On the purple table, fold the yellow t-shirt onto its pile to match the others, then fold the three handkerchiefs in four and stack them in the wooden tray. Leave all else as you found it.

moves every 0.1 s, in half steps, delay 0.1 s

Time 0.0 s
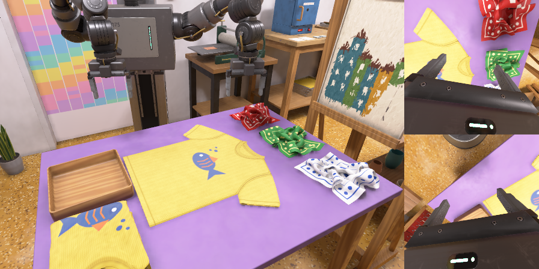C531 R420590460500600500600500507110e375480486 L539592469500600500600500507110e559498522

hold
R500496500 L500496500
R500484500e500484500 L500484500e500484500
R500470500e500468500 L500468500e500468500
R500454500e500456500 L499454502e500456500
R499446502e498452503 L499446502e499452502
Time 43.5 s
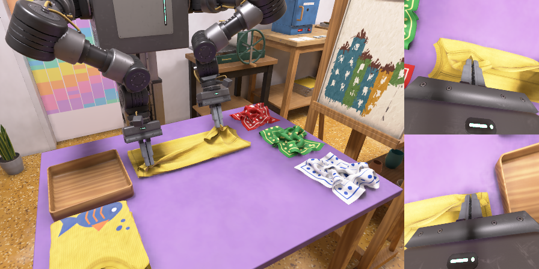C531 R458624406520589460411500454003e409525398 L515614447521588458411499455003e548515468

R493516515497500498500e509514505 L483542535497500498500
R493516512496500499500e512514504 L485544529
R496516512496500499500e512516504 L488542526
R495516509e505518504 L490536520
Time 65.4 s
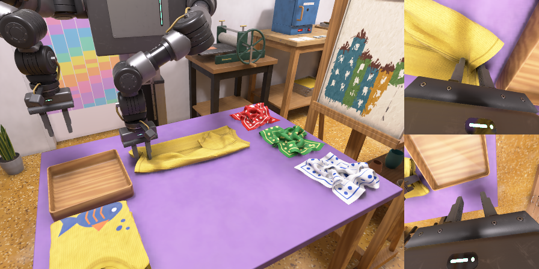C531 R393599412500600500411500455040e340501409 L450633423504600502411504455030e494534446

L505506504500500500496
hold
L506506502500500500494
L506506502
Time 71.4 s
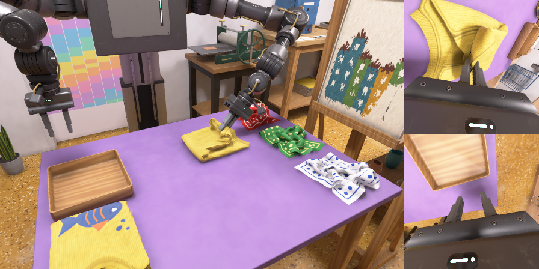C531 R393599412500600500411500455040e340501409 L518623456441575469433433467007e589538522

L509504505502500501500
hold
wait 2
L500500500500500500525
hold
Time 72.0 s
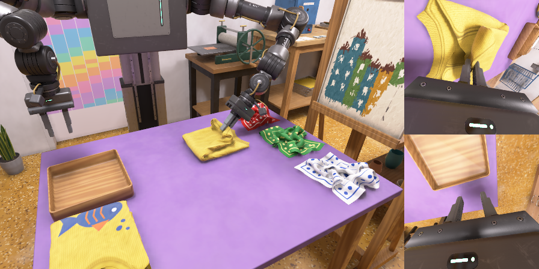C531 R393599412500600500411500455040e340501409 L519624457440574470434433466007e590538523

hold
hold
hold
hold
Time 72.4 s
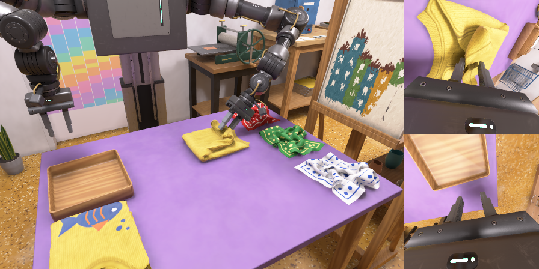C531 R393599412500600500411500455040e340501409 L520624457440574470434433466032e589538522

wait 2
R509500505 L506492505
R521500511500498497500 L515484509501500498500
R535498517 L526476512502500494500
R546498523500500497500 L532470514503500492500
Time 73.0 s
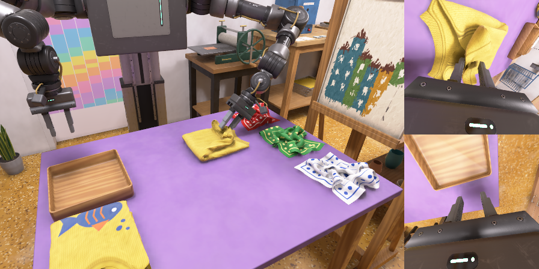C531 R395599413501600500411500455040e342501408 L521622458441575470433434466032e590537524

R558500529501500496500 L531466512505500491500
R567500534499500494500 L522464507506500489503
R572500535499500494500 L510464497509500485500
R573502536500500493503e573500483 L500468487513502483505
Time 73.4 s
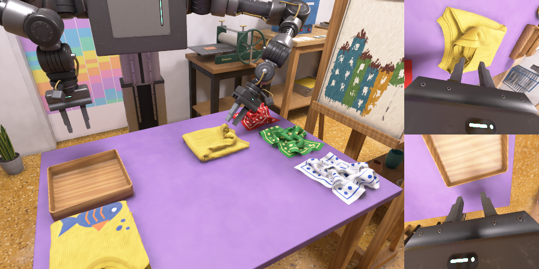C531 R409599420504600499411503455040e356502404 L527615460447580473429440464034e592530527

R572506538500500493500e578502487 L491472478516502479500
R573508536500500493500 L487472475517502478503e485470418
R573510536499500494500 L485474471515502477500e478466407
R573510536499500494500 L483476467514502478500
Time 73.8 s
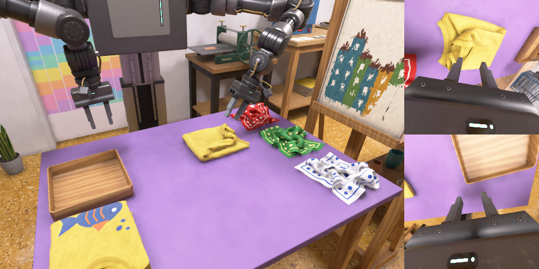C531 R422600426508600499411507455043e369503402 L526609457457588481422453459040e590526516

R572512538500500493500 L481480465514502478500
R572510538500500493500 L480482464514500478505
R570512536499500494503 L478488463516500479500
R570512534499500494500 L475494463516502479500
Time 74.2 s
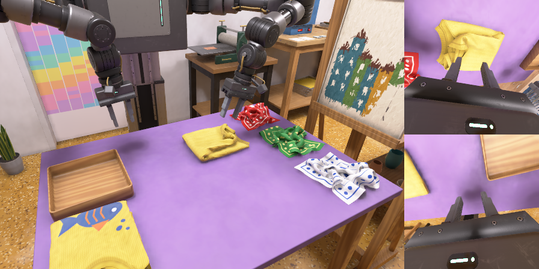C531 R437602434512599500411510455043e385506401 L522605449471595491415470456045e584520497

R569516535499500494500 L474500465516504482500
R570516534499500494500e578516517 L471504465515502484500
R570518534498498496500 L470510464515502484500
R571520532496498495500 L465514460515502484500e421486416
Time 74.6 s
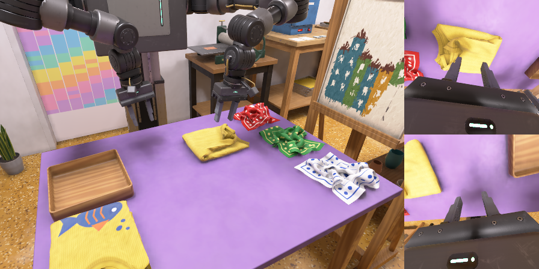C531 R451606441515599499412513455046e402510404 L517605442483599503412486455045e571516478

R570526531 L462522461517502485500e408484419
R571526529499500494500 L458524456515504487500e404490424
R571526529498500493500 L456530456514504485500e394494428
R568526530 L456534456514502485500e387502434
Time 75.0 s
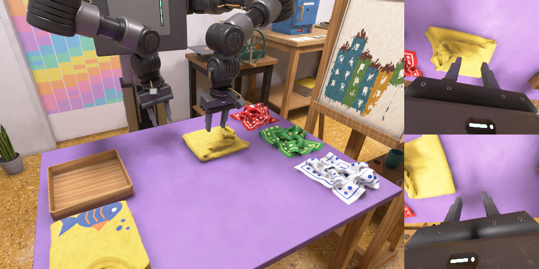C531 R466611448518598498413515454046e417515409 L510609433494599514410501456045e553514461

R559526525498500496500 L460532460513502487500
R550522521498500496500 L466528466511502489500
R539516515 L472522474506502492500
R527512511 L479518481505502494500
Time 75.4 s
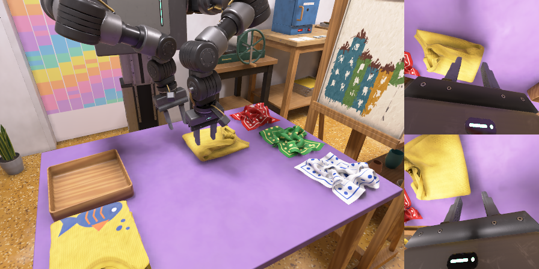C531 R480616454521598496413517453046e429522416 L500616424504597525410514458045e528517449

R514506505 L490510490
hold
R500500500498498499500
hold
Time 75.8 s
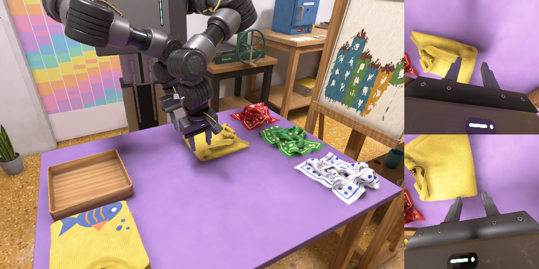C531 R482618454521598496413517454046e430523417 L498618422506596526410517459045e523519448

hold
R502504501 L500504503
R502512501 L500512503
R503520500 L502520504
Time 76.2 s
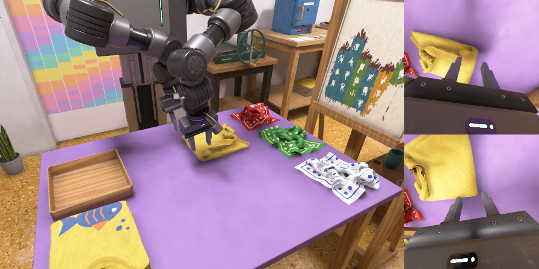C531 R483618455522597496414517453046e430523418 L499618422506596526410517459045e524519448

R504526498 L502526507
R507534498501502498500 L504532508
R507538498 L504536508
R506536499 L502536507
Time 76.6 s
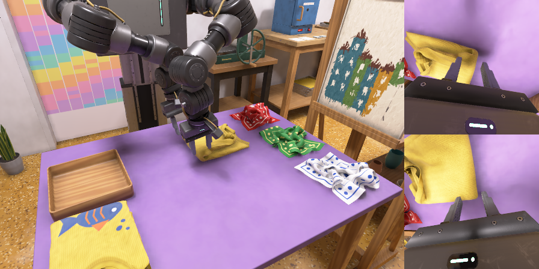C531 R484623454522597496413517453046e430527418 L499623424506596526410517459045e524523448

R504530498 L501530506
R503522500 L501522506
R503516500 L502516504
hold
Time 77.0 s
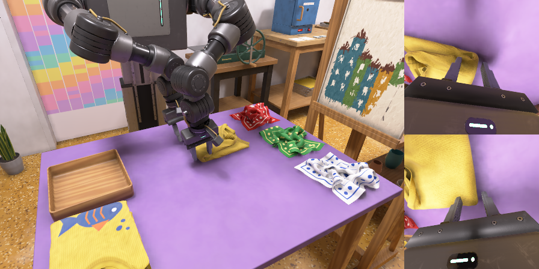C531 R485630454522597496413518454046e430533419 L499630425506596526410517459045e523527448

hold
hold
R500500500 L499500502
R500502500 L499504502
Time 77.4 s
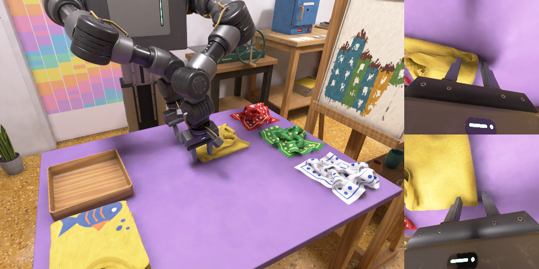C531 R485631454522597496413518454046e430534419 L500631425506596526410517459045e523528448

R500504500 L500506503
R500506500 L500506503
R501506498 L502504501
R503504500 L502506501
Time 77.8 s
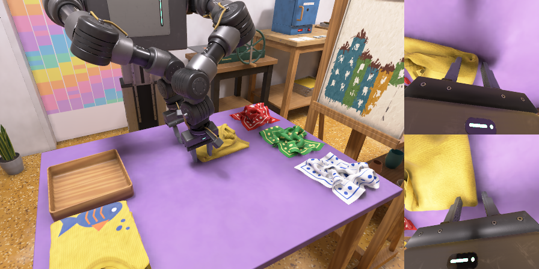C531 R485631454522597496413518453046e430534419 L500632425506596526410517459045e523529448

R502504501 L499506502
R502504501 L499506502
R503506500500500500495 L500506503500498500495
L503506502
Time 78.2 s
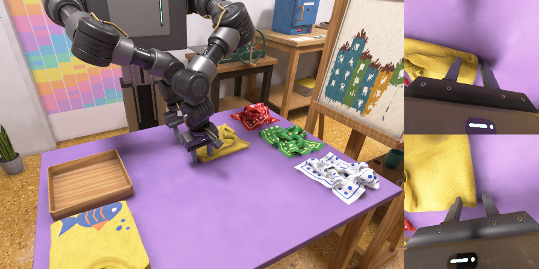C531 R485632454522597496413518453046e431535420 L500632426506596526411517459045e523529449

R504504501500500500490 L503504502500500500490
L506504502
R506502502500500500495 L506504502500500500493
R506502502 L508504503
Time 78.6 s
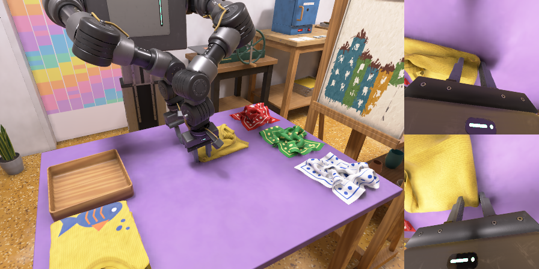C531 R485632454522597496413517453036e431535420 L500633426506596526411517458035e524529449

R506502502500500500493 L503504502500500500496
L503504502
R504504501500500500496 L503504502500500500494
L506504502
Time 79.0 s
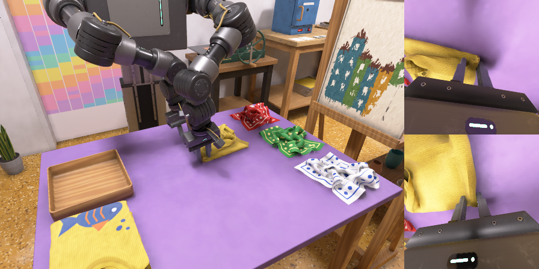C531 R486633455522597496413517453024e432535421 L501633426506596526411517458025e525529449

R504504501500500500494 L504504501500500500495
R504504501 L506504502
R504504501502500501494 L503506502500500500494
R503504502 L506506502
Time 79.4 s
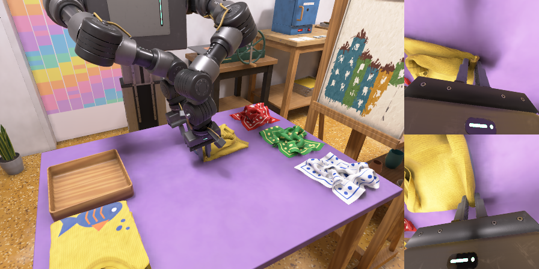C531 R487633455522597496413518453016e432535421 L502633427507596526411517458016e525529449

R505506504500500500494 L506506502500500503494
R508504503500500500494 L508504503500500503494
R508506503 L509504505500500500500
hold
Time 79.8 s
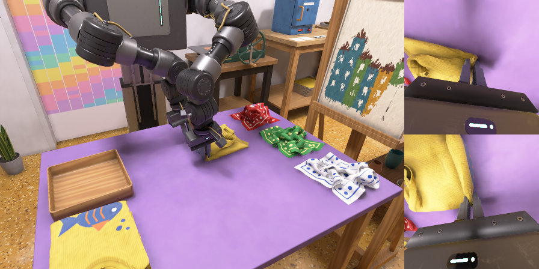C531 R488632455523597496413518454007e433535422 L502632427506596526411517458007e527529449

R502504501
hold
L503506500
hold
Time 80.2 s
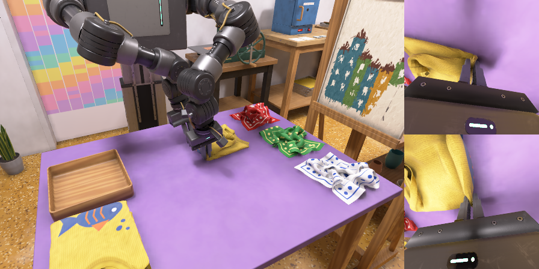C531 R489632455523597496413518454007e433535422 L503632428506596526411517458007e527529450

hold
R503496502500500503500 L504496501
R506486505 L506486502499500502500
R511472506499500504500 L510470503498500503500
R512460507496500505500 L511456506499500504500
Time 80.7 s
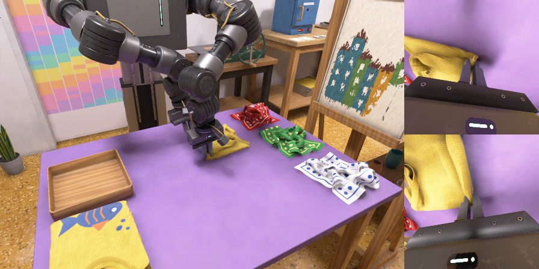C531 R489630456521598496413517454007e434534422 L504631428506596526411516458007e529528450

R513444510496500505500 L512442504498500506500
R512436507498500506500 L511436506498500506500
R509432505497500508500 L510430503498498506500
R506432502497500508500 L509430502498498506500
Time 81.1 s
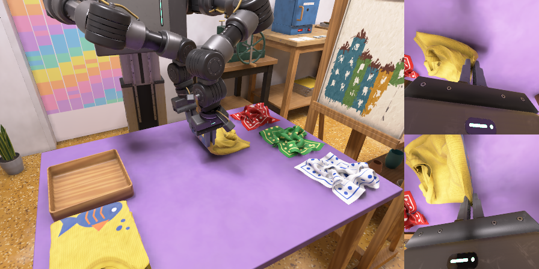C531 R492618457518598494412513453007e439526424 L506618429502597524410512458007e537520452

R502428501497498508500 L507428500498496506500
R498424499498494506500 L504422501498492506500e525436517
R498420496496492505500 L504420498496490505500e519426517
R496418492496492505500e500426507 L502418497496490505500e520430520
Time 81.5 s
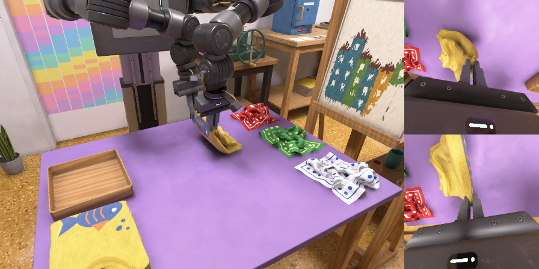C531 R492603457513599492413508451007e441514426 L508603429497598522412507453007e544509456

R496422492497492508500e499412512 L502422497498490506500
R497426490497492508500e498412516 L505424496498490506500
R496432489497492508500e495416519 L505432496498490506500
R494438488498490506500e491424518 L504440495498488506500e517458523
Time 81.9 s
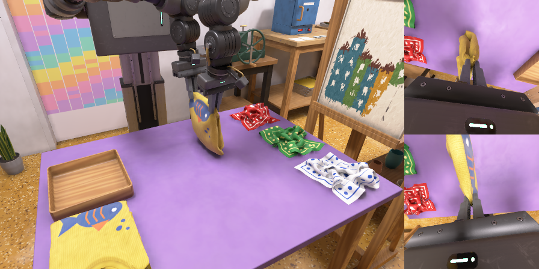C531 R492587455510599490416503446007e441497428 L509587428492598519415503447007e548496460

R491450486496486505500e487440513 L502452494495482506500e517460523
R487458480494480505500 L500458490494476505500e522470524
R482464474494474505500 L499464489494472505500e523484523
R479468469494470505500 L497466488494468505500
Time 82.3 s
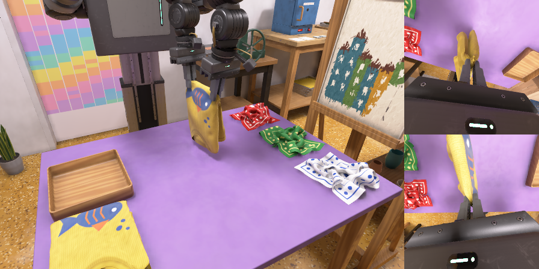C531 R490577452507599487423497436007e438484431 L509577427486598514423498436007e552488465

R475468461492470507500 L495468484492466507500
R470468454492470507500 L490468480492466507500
R463472449494470505500 L487472480494468505500
R463474446492470504500 L486474479494468505500
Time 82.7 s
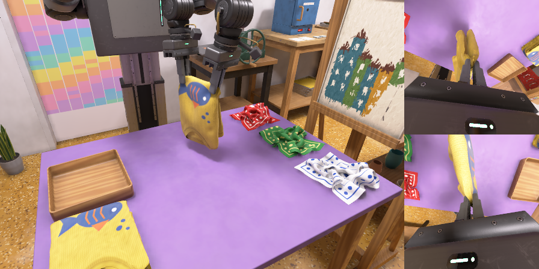C531 R484570443506598484439491422007e432477429 L508570423479598504441491420007e557487470

R462476441492470504500 L484476475494466505500
R462478441492470507500 L485480473492466507500
R463482439492470507500 L485482473492466507500
R468486440492470507500 L487486475494466505500
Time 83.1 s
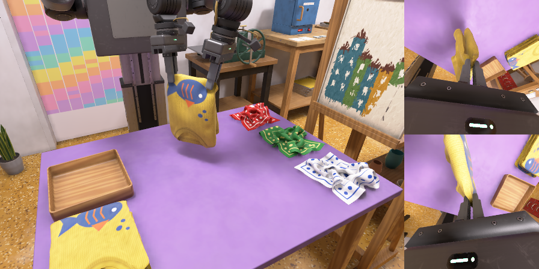C531 R476565431507598480457485411007e422473424 L505566418476597494462485409007e558487471

R469488441492470504500 L484488475492466504500
R471490440490468503500 L482490474490466503500
R472492441492468501500 L484492472492466501500
R476494439493470500500e452492483 L484494472492466501500e486494489
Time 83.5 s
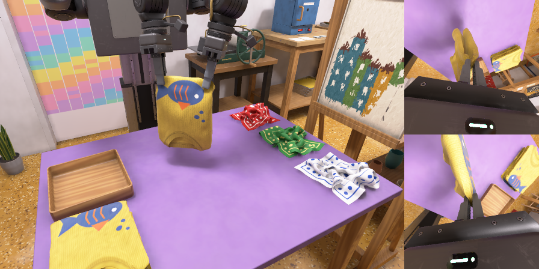C531 R471563419509597476478478405007e412470420 L502563413476596482485479403007e559488471

R479494439491470498500e451494482 L483494469490466500500
R480494437490470497500e448510475 L483494469491468498500
R482496435491470498500 L482494468491468498500
R483496434491470498500 L481496465491466498500
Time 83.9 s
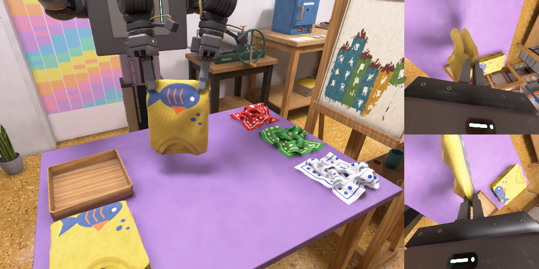C531 R466562404517595473501472404007e399471415 L498562405483594471511472405007e554487467

R482496431491468498500 L478496463491466498500
R485496431491468498500 L477496465491466498500
R486496429491470498500 L477496465491466498500
R489496426491470498500 L478496463491466498500
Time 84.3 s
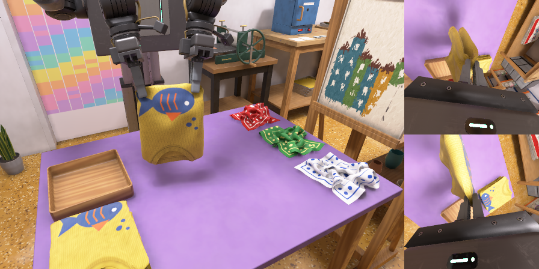C531 R463561391523593472520467408007e392473412 L494561399491592463531467411007e547487463

R487498425491470498500 L478498460491468498500
R490498424490468497500 L476498459491468498500
R491498433491472498500 L480500464491470498500
R493498444494478498500 L482498471492476497500
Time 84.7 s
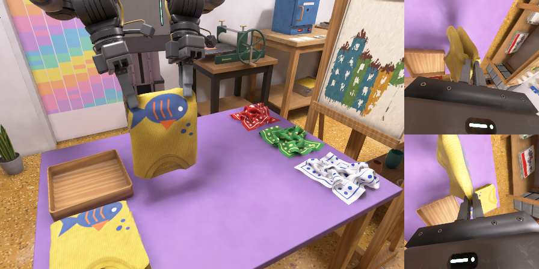C531 R461561374531591472540461417007e383478409 L489561389503590456552461424007e534487456

R496498459494484498500 L486498479494482498500
R498498470496488499500 L489498484496486499500
R499498484
hold
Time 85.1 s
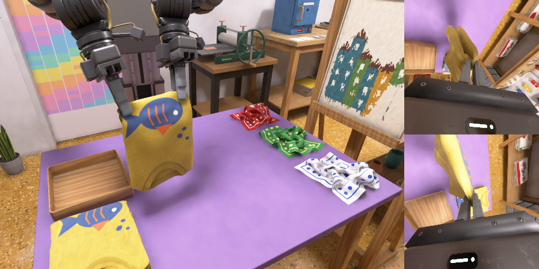C531 R460561368534590473547459422007e381479408 L486561386508589454559459430007e528487453

hold
hold
L500498500
hold
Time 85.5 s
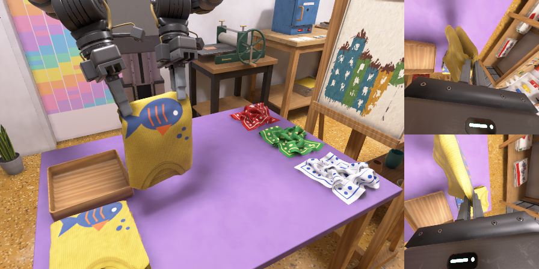C531 R461561367534590473547459422007e382479408 L487561386508589454559459430007e528487453

hold
hold
hold
hold
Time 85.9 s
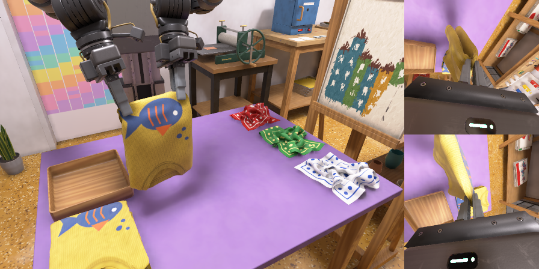C531 R461561367534590473547459422007e382479408 L486561386508589454559459430007e527487453

hold
B501500499
B509500493
B523500483
B538499472
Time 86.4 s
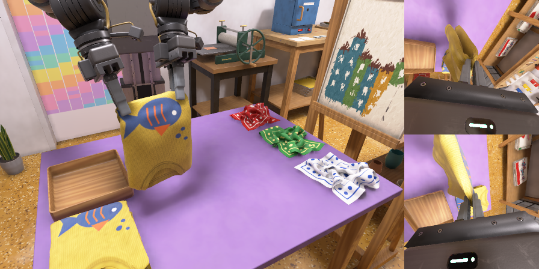C531 R459560366534590472546458422007e381479407 L485560384508588454558458430007e527487452

R500508487 L500508487 B549498464
R497510488 B554498461
B554498463
R498498503 B546499468
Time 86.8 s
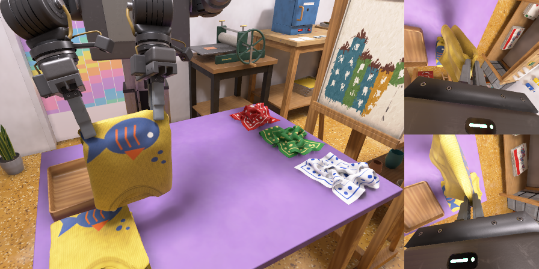C531 R448562343530590469538459417007e375479395 L476562358503589454550459424007e524487425

B535499475
R501492511 B521500485
R504494508 L503494510
hold
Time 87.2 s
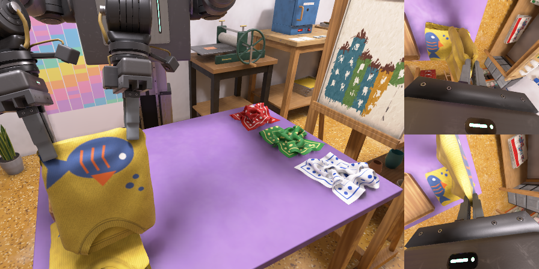C531 R439561330529590468533459415007e369479385 L468561344500589454545459421007e520487404

R502494507
hold
hold
hold
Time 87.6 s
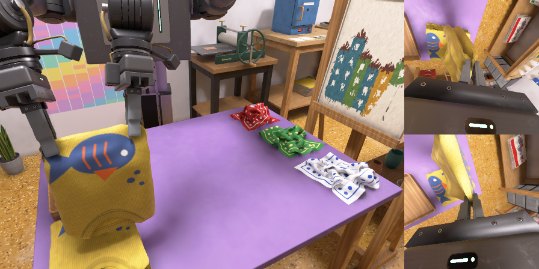C531 R440561331529590467533459415007e369479385 L469561345500589453546459421007e521487404

hold
hold
hold
hold
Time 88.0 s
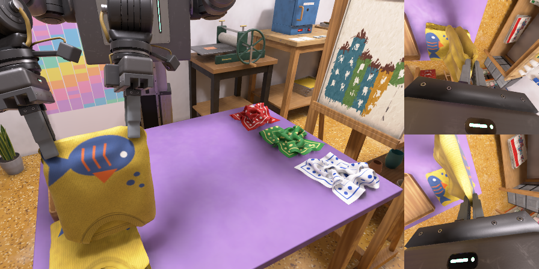C531 R440561331529590467533459415007e369479385 L469561345500589454546459421007e521487404

hold
hold
hold
hold
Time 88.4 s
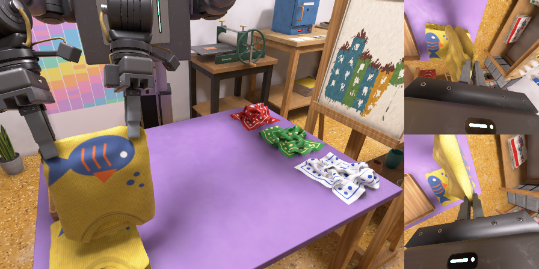C531 R440561331529590467533459415007e369479385 L469561345500589454546459421007e521487404

hold
hold
hold
hold
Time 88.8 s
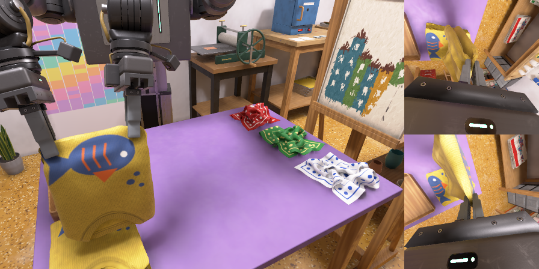C531 R440561331529590467533459415007e369479385 L469561345500589454546459421007e521487404

R500500493498500499500 L500500493498500499500
R499500484496500499500 L501498486496498499500
R501500473494500498500 L499500474494496498500
R500500464491500495500 L500500464491496495500
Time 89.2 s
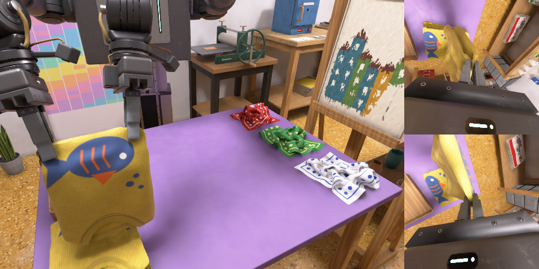C531 R440561329529589466532457416007e369480384 L469561343501588452546457422007e520487404

R501500453489500494500 L501500456489496494500
R501500446488500493500 L502498448488494493500
R505500444486498495500 L504498445486494495500
R505500444485498493500 L507498445486494495500
